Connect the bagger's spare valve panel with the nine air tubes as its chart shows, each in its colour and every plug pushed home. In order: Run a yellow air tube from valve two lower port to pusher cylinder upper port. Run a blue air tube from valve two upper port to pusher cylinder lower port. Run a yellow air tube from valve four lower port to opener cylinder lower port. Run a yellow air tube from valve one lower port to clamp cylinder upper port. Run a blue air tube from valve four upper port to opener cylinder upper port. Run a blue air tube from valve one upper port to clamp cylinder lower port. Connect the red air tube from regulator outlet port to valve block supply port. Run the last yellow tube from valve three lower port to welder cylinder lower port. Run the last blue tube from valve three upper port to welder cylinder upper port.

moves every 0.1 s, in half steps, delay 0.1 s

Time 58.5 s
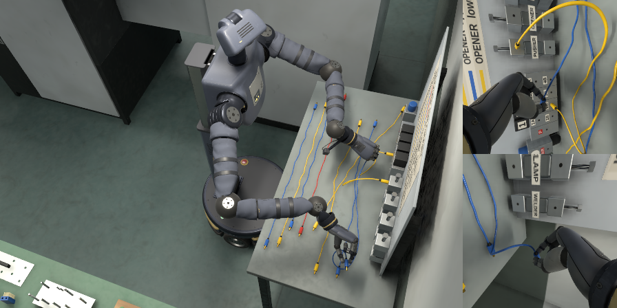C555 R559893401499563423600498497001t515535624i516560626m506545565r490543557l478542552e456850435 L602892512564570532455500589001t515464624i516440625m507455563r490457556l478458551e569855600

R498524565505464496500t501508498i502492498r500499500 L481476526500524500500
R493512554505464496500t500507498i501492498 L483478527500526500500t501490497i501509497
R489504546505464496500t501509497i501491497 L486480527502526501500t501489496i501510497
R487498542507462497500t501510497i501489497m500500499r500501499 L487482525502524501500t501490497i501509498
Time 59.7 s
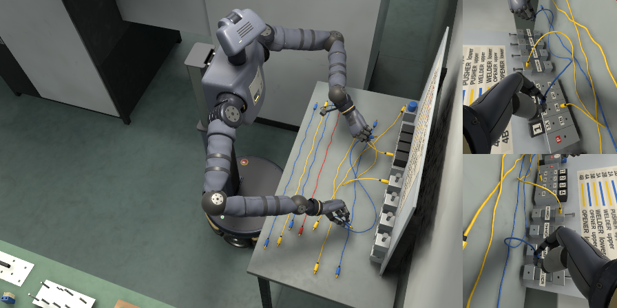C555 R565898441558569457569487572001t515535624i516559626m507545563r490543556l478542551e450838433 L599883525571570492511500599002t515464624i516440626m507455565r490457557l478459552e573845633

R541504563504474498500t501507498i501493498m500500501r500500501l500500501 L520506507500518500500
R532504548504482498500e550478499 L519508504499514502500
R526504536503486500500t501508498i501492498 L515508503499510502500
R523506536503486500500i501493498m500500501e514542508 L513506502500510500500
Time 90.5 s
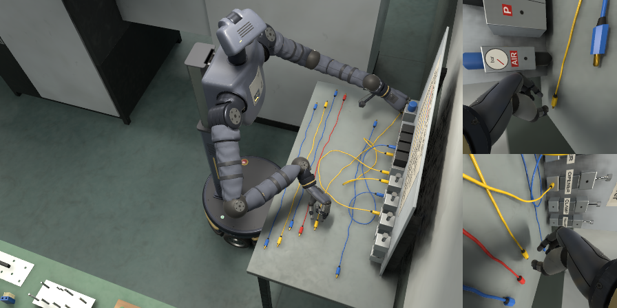C555 R539911448476571433594500466012t515528625i515566625m507544574r490540566l479539559e462867444 L653911585561571537448500585011t516472624i516435626m506456574r490460566l479461560e552880640

hold
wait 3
L499498502
L495496504
hold
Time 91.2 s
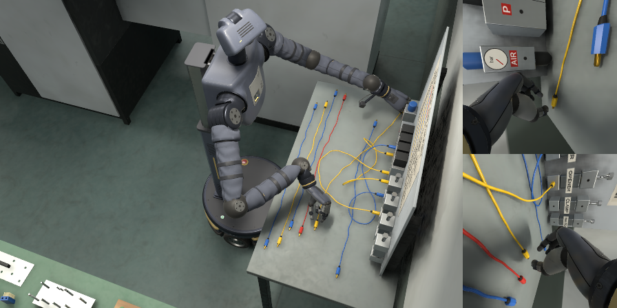C555 R539911448476571433594500466012t515528625i515566625m507544574r490540566l479539559e462867444 L653911585561571537448500586011t516472624i516435626m506456574r490460566l479461560e552880640

hold
hold
R500516500 L500516500
R500532500 L502532501500498500500
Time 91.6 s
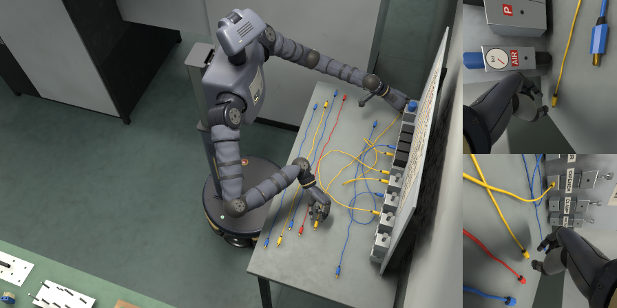C555 R539911448476571433594500466012t515528625i515566625m507544574r490540566l479539559e462867444 L652911585561571537448500586011t516472624i516435626m506456574r490460566l479461560e551880640

R502534501 L502534501
R500528500 L500528500500498500500
R500520500 L500522500
R500514500 L500514500
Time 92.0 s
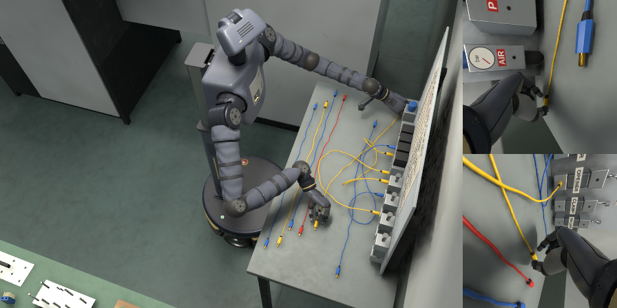C555 R539918448476570433594500466012t515528625i515566625m507544574r490540566l479539559e461869445 L652918585560571538447500585011t516472624i516435626m506456574r490460566l479461560e550882638

L500506500
hold
R500502500
Ri500499500
Rt501505500i501495500 Lt500496500i500505500
Rt501506500 Lt500495500i500506500
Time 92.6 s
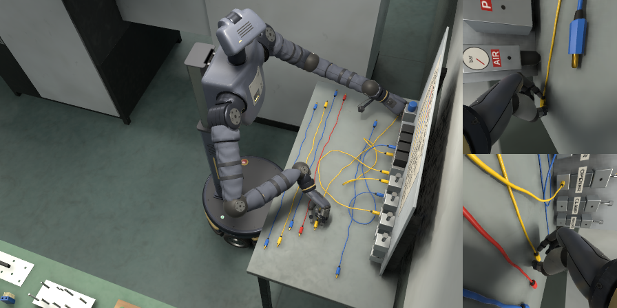C555 R539919448476570433594500466011t514528625i515566626m507544574r490540566l479539559e461870446 L653919585560570538447500585011t515472624i515435626m506456574r490460566l479461560e550882638

Ri501494500 Li500507500
Rt501505500i501493500 Lt500496500i501507499
Rt500505500 Lt500496500i501508499
Rt500505500i501492500 Lt500500499i501504499
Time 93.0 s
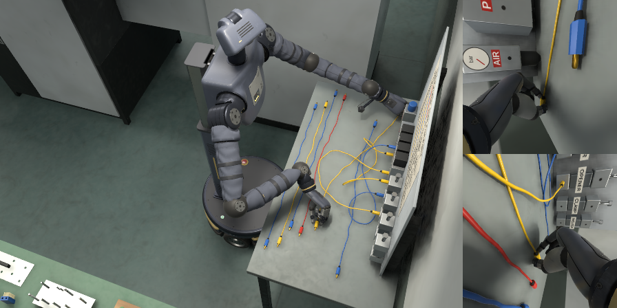C555 R539919448476570433594500466003t515534625i515561626m507544574r490540566l479539559e461870446 L653919585560570537447500585004t515467625i515440626m506456574r490460566l479461560e550882638

Rt500504499i501493498 Lt501494498i501508497m500500499l500500499
Rt501509497i502488496m500500498r500500498l500500499 Lt501489496i502513495m500500497r500500497l500500497
Rt502514494i503484493m500500497r500500497l500500497 Lt502485495i503515494l501500497
Rt502515494i503484493m500500497 Lm500500497r500500497
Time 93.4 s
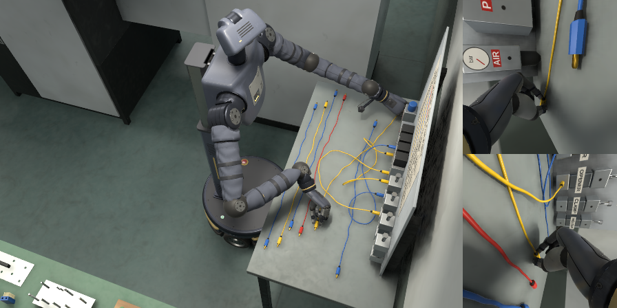C555 R540919448476570433594499466001t515535625i515559626m507544573r490540565l479539559e461870446 L653919585560570537447500585002t515467624i516442625m506456573r490460564l478461558e550882638

Rt502516495i503482494m500500497r500500497 Li502514495m500500497r500500497l501499498
Rt502516495i503483494m500500497r500500497l501501498 Lm500500497l501500498
Rm500500497l501501498 Lm500500497r500500497l500500498
Rm500500497r500500497l501501498 Lm500500497r500500497l500500498
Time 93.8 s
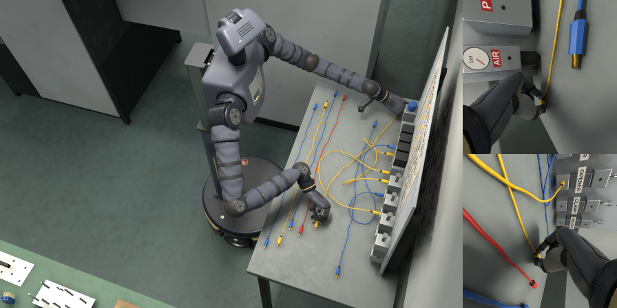C555 R539919448476570433594500466001t515536624i516559626m507544569r490540561l479540555e461870446 L652919585560570537447500585002t515466624i516442625m506456569r490460561l479460555e550882638

Rm500500497l500500498
R500500500m500500497r500501497l500500498 L502500501m500500497r500499498l500499498
R500498500 L502496501
R500496500m500500497r500501498l500501498 Lt502488496i502511496m500500497r499499498l500499498
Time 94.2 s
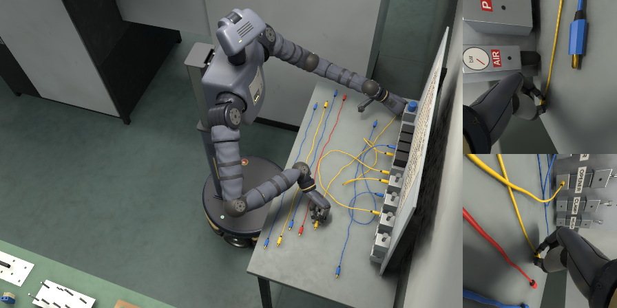C555 R539919448476570433594500466001t515536625i516559626m507544565r490541558l479540553e461870446 L653919585560571537447500585002t515466624i516443625m506456566r491460558l479460553e550882638

Rt502512496i502488496r499501498 Lt502493498i501507498r499499499
Rt501508498i501491498m500501498 Lt502494499i501506499m500499499r499498499
Rm500500501r499501500 Lr500498500l500500501
R500496500l500500501 L496498502i501506498m500500501r500499501
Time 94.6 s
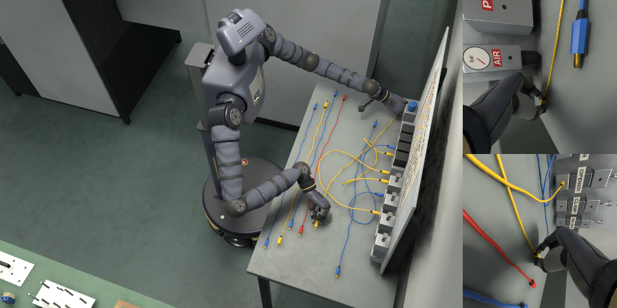C555 R539918448476571433594500466002t515535625i516559626m507545563r490542556l478541551e461870445 L653919585560571538447500585003t515467624i516442626m506455564r490458557l478459551e550882638

R500476500500498500500 L480498508
R500450500500494500500 L465492514
R503432500500484500500e490460476 L461472514
R506426499500474500500e482448470 L461452507
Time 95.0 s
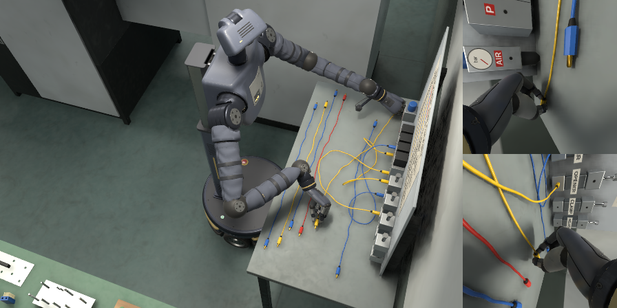C555 R540911448479571432595500470002t515535625i516559627m507544564r490542557l478541552e460865442 L648917587560571538447500585003t516467624i516442626m506456565r490458558l478459552e547883644

R507430497500466500500 L457448484500506500500t501492498i501507498
R510436497500464500500t501510497i502491497r500500501 L450452460502512501500t501491497i501508497
R513440495500464500500 L445456446502516501500t501490497i501510497m500500499r500500499l500500499
R515444493500462500500t501512496i502489496r500501500 L445460443500518500500t502488496i502511496l500499499
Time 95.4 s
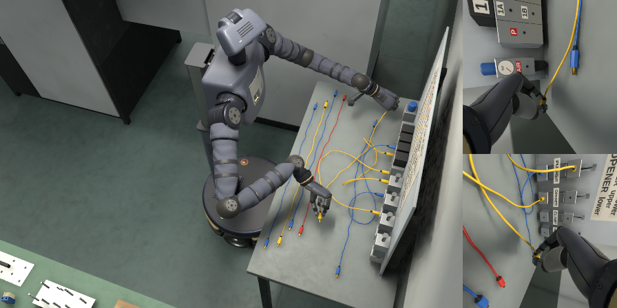C555 R542896448496570429600500495002t515535625i516559626m507544564r490542558l478541552e454853437 L637906582562570534452500588003t515466624i516442625m506456565r490458558l478459552e546882647

R516446494500462500500t501513496i501488496m500500499r500501499l500500499 L442466447500520500500t501490497i501509497m500499498r500499498
R516448494501464498500t502514495i502486495r500501498 L440468450500524500500t501491498i501508498
R519452491501464498500t502515495i503485495 L443474459499528502500t501494498i501505498
R521454491500462500500t502517494i503483494 L447482472499530502500t501492498i501507498m500501501r500500501
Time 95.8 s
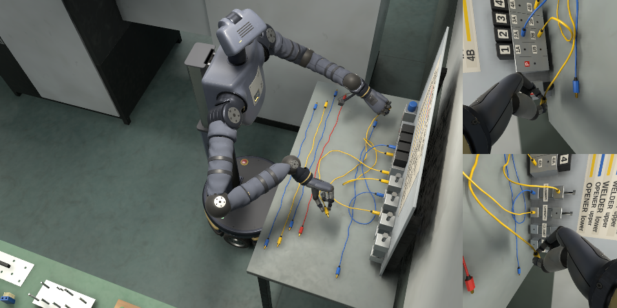C555 R547884447516570431597500523001t515535625i516559626m507545564r490543557l478541551e446841434 L625898569568570523468500595003t515466624i516442626m506455563r490457556l478458551e546882648

R523458492500462500500m500501499 L452490481500532500500t501491497i501509497m500501501
R523462492501464498500 L459494485500532500500t502489497i502510497r499500500
R524466490501464498500t501516495 L464496482499530502500t502488496i502512496m500500499r500500499
R526470487500462500500 L468498472499530502500t502489497i502510497
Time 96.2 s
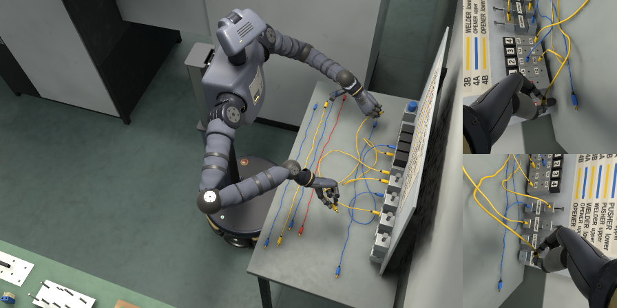C555 R553875445535570438587500550001t515536624i516559626m507545563r490543556l478541551e441833433 L615896564571570506492500600002t515466624i516442626m507456564r490457557l478458551e546878654

R528478485500462500500 L475500460500530500500t501494498i500506498
R530486485500464500500 L481502447500532500500m500500501r500500501
R533492484500464500500 L490504434499532502500l501501501
R538498485500462500500 L497508424499530502500t501493498
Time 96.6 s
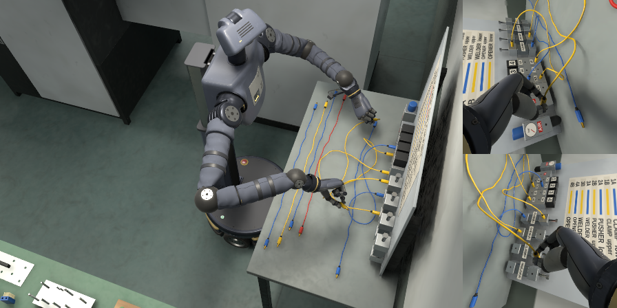C555 R560871443551570450570501572001t515536625i516559626m507545563r490543556l478541551e443833433 L610896554570570489515500599003t515467624i516442626m507455563r490457557l478458551e550876651

R542508483498462499500 L509518428500524500500m500500501
R546516481500464497500 L521528439500520500500t501491498i501508498
R551526480501470498500 L529534457500514500500t502490497i502509497m500500499r500500499l500500499
R554538480500476500500t502514496i502486495 L533536472500510500500t502488496i502511496l500499499
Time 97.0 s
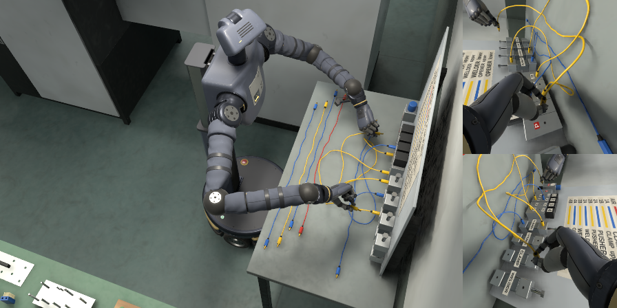C555 R570873439563570466548500588001t515536625i516559626m507545563r490543556l478541551e453840433 L613901538567571477532500595002t515466624i516442626m507455564r490457557l478459552e556875641

R548540485498484499500t501509497i501490497 L532534483t502487496i502513496
R538536488498490499500i501491497m500499501e544524507 L527528490t501492498i501508498
R525530489t501509497r500499501l501500501 L517522493500502500500t501494498i501505498
R519520491500498500500m500499502 L513514495m500500501r500500501l501501501
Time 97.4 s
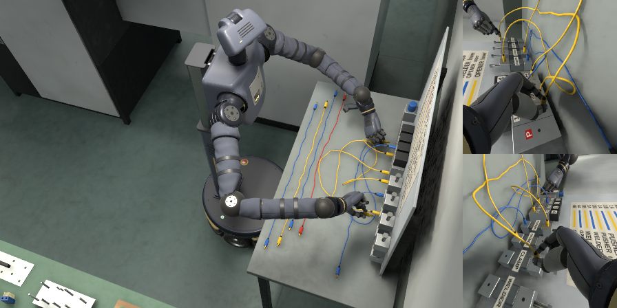C555 R580882436567570473538500593002t515535625i516559626m507545563r490543556l478541551e464846435 L619908535566571475535500594002t516466624i516442626m507455563r490457556l478458551e558875636

R510510497 L508506499
R503502500 Lm500500502
hold
hold
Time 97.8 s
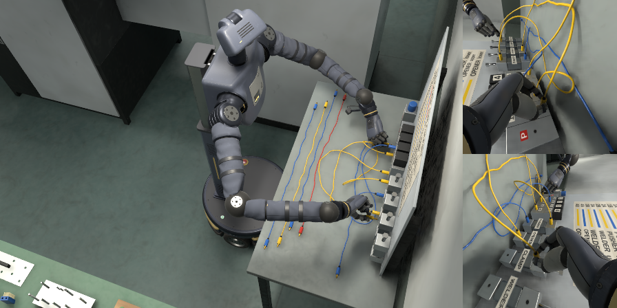C555 R582884435567570474537500593001t515535625i516559626m507544565r490542557l478541552e466847435 L621910534566571475536500593003t516466624i516442625m507455565r490457557l479459552e558875635

L500500500
hold
R501500498 L501500498498502499500
R504498498500498503500 L507498497498506499500
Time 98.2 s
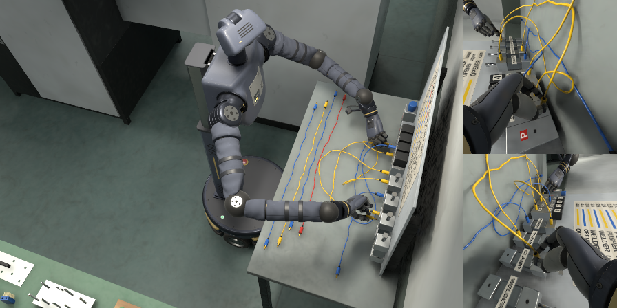C555 R582884435567570474537500593001t515535625i516559626m507544565r490542557l478541552e466847435 L621910534566570474537500593003t516466624i516441625m507455565r490457557l479459552e558875635

R506496499502498504500 L510498497498510499500
R507498497502500504500 L511496495498510499500
R508500496500500503500 L511498495501506498500
R508498496 L511498495500504500500
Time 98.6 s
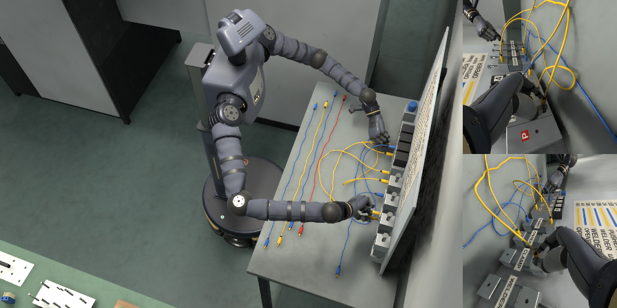C555 R583883434565572475536500593001t515535625i516559626m507544565r490542557l478541552e469847436 L623909533565570470542500591003t516466624i516441625m507455565r490457557l479459552e559873633

R508498496 L511500498500502500500
R510500497 L510500500
R510500497 L508500499
R509500494 L510500497
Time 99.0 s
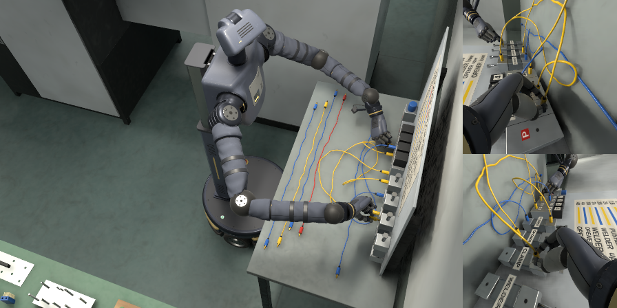C555 R585883434565572475536500593001t516535625i516559626m507544565r490542557l478541552e471848436 L625909532565570469543500590002t516466624i516442625m507455565r490457557l479459552e560873632

R508500496t500510497i501490497 L510502500i500507498
Rt500512496i502488496m500500499 Lt500492498i501508498m500500499
R504502498t500513496i502487496r500501499l500500499 L506502499t500491497i501510497r500500499
Rt500515495i502485495m500501498 Lt500490497i502511497m500500498l500499499
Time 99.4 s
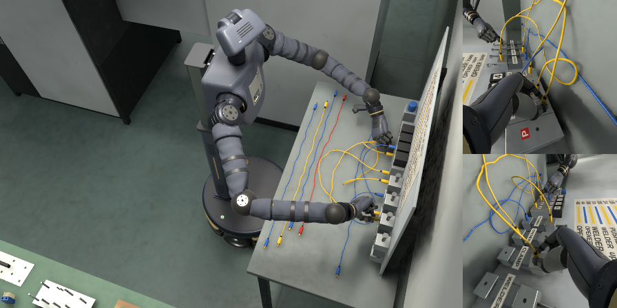C555 R586883433565572475536500593001t516535625i516559626m507544564r490542557l478541552e472848436 L626909532565570469543500590002t517465624i516442626m507455564r490457557l479459552e560873631

Rt501516495i503484495 Lt500488497i502513496
Ri503483494 Lt499487496i502514495
Rt501523491i504477490 L506500499t500481493i503521492
Rt502527489i505473488 L510500497t500477490i504524489
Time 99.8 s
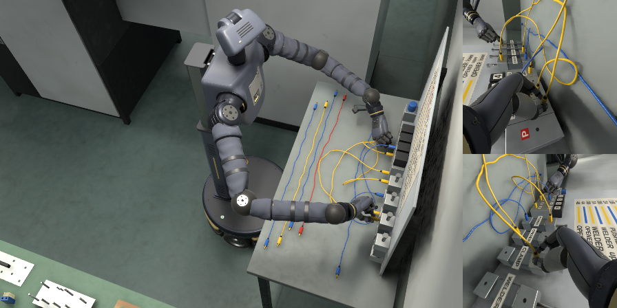C555 R586883433565572475536500593001t516536625i517558626m507545563r490543556l478541551e472848436 L626909532565570469543500590001t517465624i516442626m507455563r490457557l478458551e560873631

R504502498t502527488 L513502495t501476490i505525489
R507502497t501521492i501480492r500500499 L515502496r499499499
R511502495t502523491i504478491 L518502496
R515504493t503525490i505475489 L523504495
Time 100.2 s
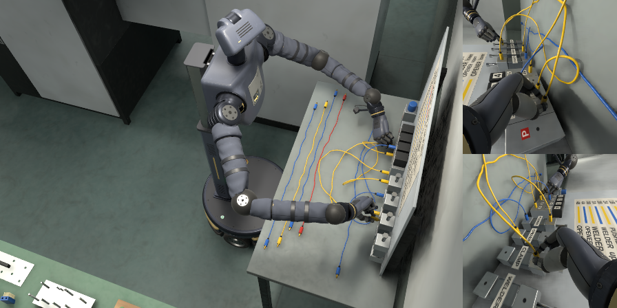C555 R586883433565572475536500593001t516536625i516558626m507545563r490543556l478541551e473848437 L627909532564570469543500590000t518464624i516442626m507456563r490457556l478458551e561872629

R519504491t502527488i505473487 L523504495
R523504489
R523504489t501527489i505473488 Lt496478491i505525489m500499500
hold
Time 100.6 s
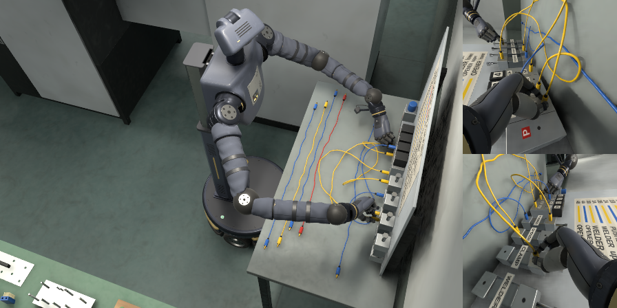C555 R587883433565572475536500593000t517536624i517558626m507545563r490543556l478541551e475849437 L628909531564570469544500590000t520463623i516443626m507455563r490457556l478458551e561872628

R516506492
hold
R515504493 L516506499
L512506501t497489496i502514495
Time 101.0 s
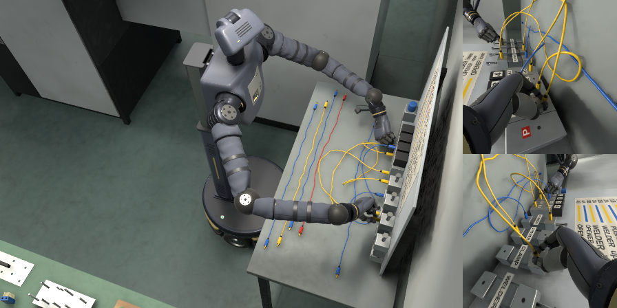C555 R588883433565572475536500593001t517536625i516558626m507545563r490543556l478541551e475849437 L628909531565570469544500590000t519463623i516442626m507455563r490457556l478458551e561872628

L503502502t501500500i500501500
L499500502t501502500i500499500
R515504493 Lt502503500i500498500
L498508499502498501500t501504500i500497499
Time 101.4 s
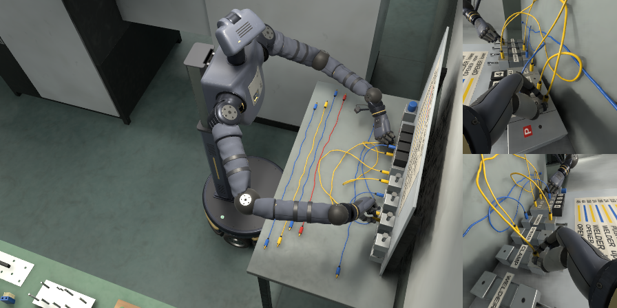C555 R588883433565572475536500593001t517536625i516558626m507545563r490543556l478541551e475848437 L628908532565569469543500590002t519465623i516440626m507455563r490457556l478458551e561872629

L497508498500494503500
L496508499499492502500t500501500i500498500
Rt499527489 L496510499499490502500t498501500i499497500m500502503r500502503l500502502
L498510499502492501500t497501501i499498500m500500504r500501503l500501503
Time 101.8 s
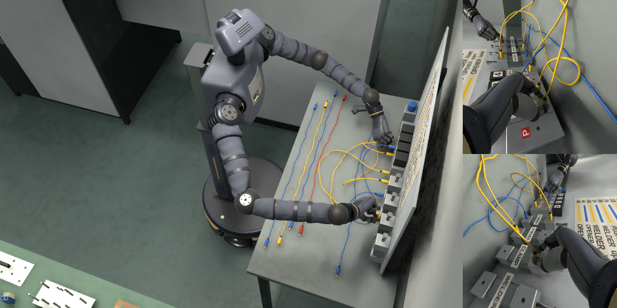C555 R588883433565572475536500593001t517536625i516558626m507545563r490543556l478541551e475848437 L626909532566570473538501593006t519467623i516437626m507455564r490457556l478458551e560873631

Lt497502501m500501507r500502506l501502506
R513504492 L503504495t498501501m499500504
Lm499499504r500500504l500500503
Lt499500500i500501500m500500502r500500502l500500502
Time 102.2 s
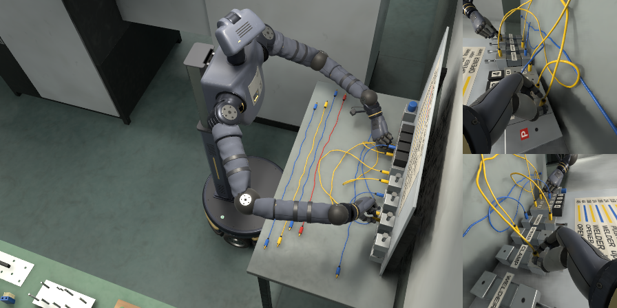C555 R588883432565572475536500593001t517536625i516558626m507545563r490543556l478541551e475848437 L625910532567570474536500593008t516469624i515436625m506456570r490459563l479460557e560873630

Lm500500502r500500502l500500502
Lm500500502r500500502
Rt498527488 L507506497m500500502r500500502
L508508496r500501501
Lm500500502
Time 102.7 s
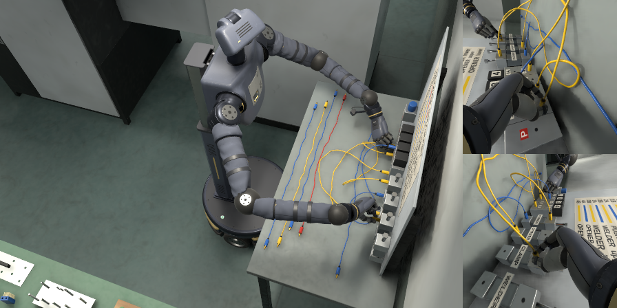C555 R588883432565572475536500593000t517536625i516558626m507545563r490543556l478541551e475848437 L626910532566570474536500593008t516469624i515437625m507456573r490459565l478460559e560873630

Lr500501501
L506504499m500501501
hold
Lt500495500i501505500
hold
L504506498i500505500
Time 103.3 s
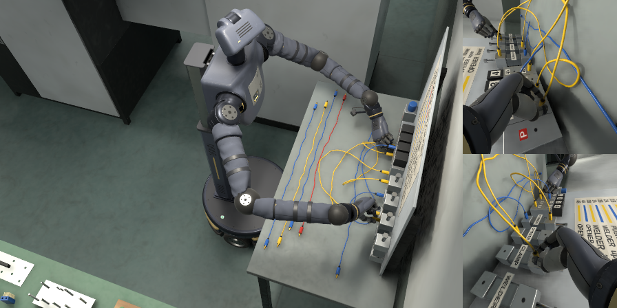C555 R588883432565572475536500593000t517536625i516558626m507545563r490543556l478541551e475848437 L626910532566570474536500593005t516468624i516439626m507457574r490460566l478460559e560873630

Rt497526489i505472487 Lt499501500i500504500
Lt501488496i502512496m500500499r500500499
Lt502475490i504523489m500500497r500500497l501500498
Lt504465483i506532482
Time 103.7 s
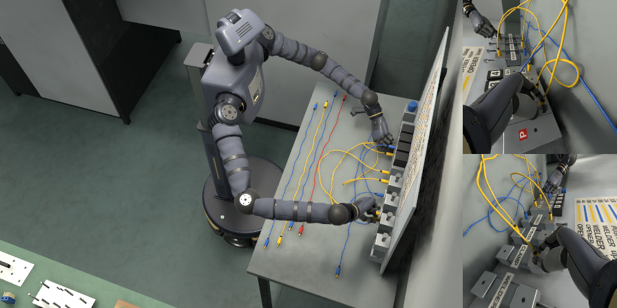C555 R588883432565572475536500593000t517536625i517558626m507545563r490543556l478541551e475848437 L626910532567570474536500593002t515466624i516443626m507457574r490460566l478460559e560874630

Lm500500497r500500497l501499497
Lt505467484m500500497r500500497
Lt506470486i504528485m500500497l500500498
Lt505477491i502521490m500500497r500500497l500500498
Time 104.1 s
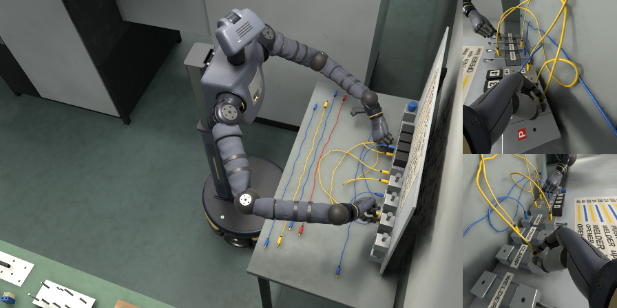C555 R588883432565572475536500593000t517536625i517558626m507545563r490543556l478541551e475848437 L626911532566570474536500593000t514464624i517444625m507457570r490460562l479460556e560874630

Lt505485495i501513495m500500497l500500498
L507500497m500500497r500499497l500499498
L508502499m500500497r500499497l500499498
L513500499m500500497l500499498
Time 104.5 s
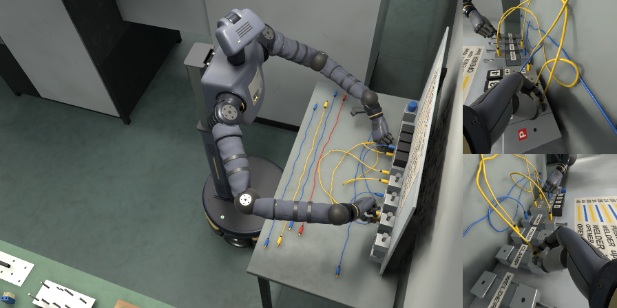C555 R588883432565572475536500593000t517536625i517558626m507545563r490543556l478541551e475848437 L626911532566570474537500593000t515465624i516443625m507457566r490460559l478459553e560873630

L517500497t504481493i503517493m500499498r500499498l500499498
L522500496t504478491i504520491
L525500496t503475489i505523489m500499499r500499499
L527500497t502472488i505526487r500498499
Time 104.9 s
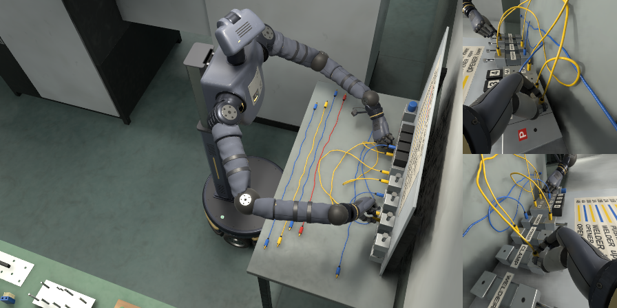C555 R588883432565572475536500593000t517536625i517558626m507545563r490543556l478541551e475849437 L627911531566571474537500593000t518464624i516443625m507456563r490459557l478458551e560873628

Lt501470486i506529485
Lt499472487i506529484
Rt501526489 Lt498477488i506527484
R513504495 L511488498i506528484
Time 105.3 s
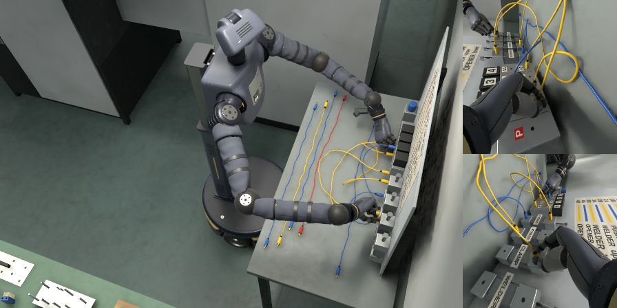C555 R588883432565572475536500593000t517536625i517558626m507545563r490543556l478541551e475848437 L629912531566571474537499593000t521456622i517447624m507455563r490457556l478458551e561873627

R511504495t501515495i502484494 L511492498t498487494i503516492
R506502499t499502500i500499500 L507498500t500499500i500502500
R502500501t499499500i500501500 L504500501t500502500i500499500
R501500498t499498500i499503500 L503500500t499506501i500494501m500500502r500501501l500501501
Rt500497499i500504499 Lt497509501i499491500r500501502l500500502
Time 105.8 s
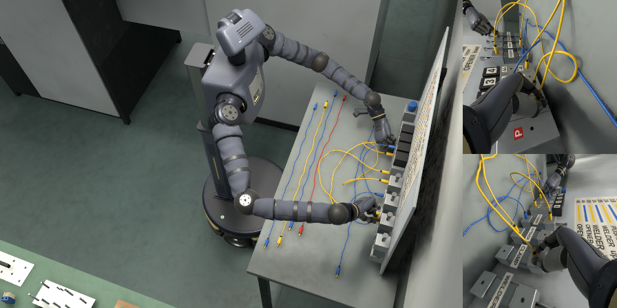C555 R588883432565572475536500593003t517534625i517559627m507545563r490543556l478541551e474848437 L629912531566570474537500593000t521458622i517445624m507455563r490457556l478458551e560873628

Rt499494499i499507499m500500502r500499502l500499501 L502498501t496510502i499489501m500501507r500502506l501502505
R499500502t499494499m500498504r500498504l500499503 Lt496509502i498489501m500501504r500500505l500501503
R497500500t499497500i499503500m499499506r500499503 L500502500t497506501i498491501r500501503l501502505
R497500500t499499500i499500500m499500506r500499506l501499505 L500504500i498493501m500501504r500500502
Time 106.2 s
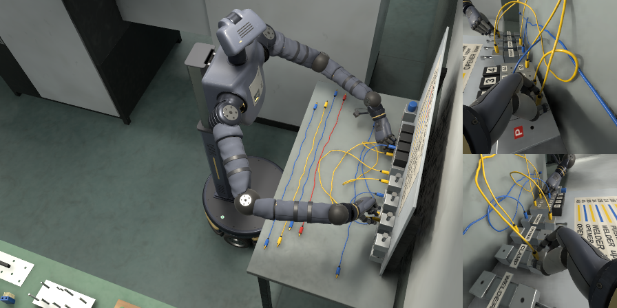C555 R588883433565572475536500593012t516528624i516566625m507544566r490541559l478540553e474848437 L629912532566570474536500593008t517469624i516435625m507456568r490459561l478460555e560873628

Rm500500506 L500502500r500500502l501501503
R492490504m500500505r500500504 L493492503t499500500i499495500m499500505r500501504l500500502
R479474509500504500500m500499503r500500502l500500502 L480476508500496500500t500494499i501505499m499499502r500501502l500500501
R459458513500510500500m500500502r500500502 L463462518500492500500t500487497i502514497m500499498r500500499l500500498
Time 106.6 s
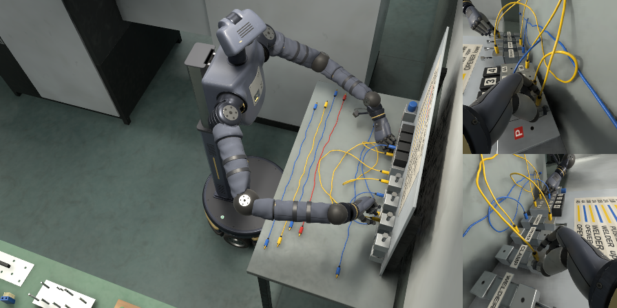C555 R586882433565572474537500593012t516528624i515566626m506544573r490541564l478539557e471847436 L628911532566570474536500593012t515471624i514429625m506457573r490460565l479461559e560873630

R440446516500516500500l500500502 L447450526500486500500t502479493i504523493m500500497r500500497
R433448511500524500500 L442452533500480500500t499505501i499498501m500500502r500500502l500500501
R437464499500532500500r500499501 L449462537500472500500t499513503i498491503m500500502r500500502l500500502
R447482489500534500500 L460476538500466503500m500500502
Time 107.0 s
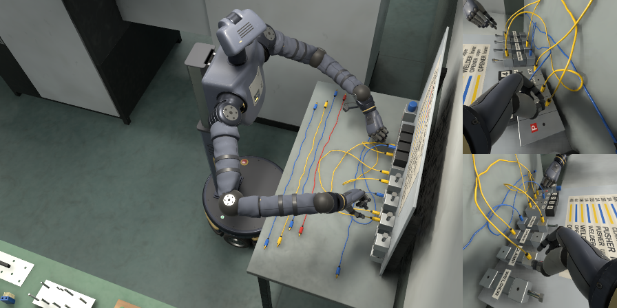C555 R573871435560572464551500586012t515528624i515566626m507544574r490541565l478539559e454838433 L617901538569570483524500597000t516461622i516441623m506457573r490460564l478461558e555876640

R456492483500536500500 L470488535500466503500m500500501r500500501
R461498479502536501500 L478494534500466500500
R465502477502536501500 L482496532501464498500
R471508475500536500500 L486498530500464500500
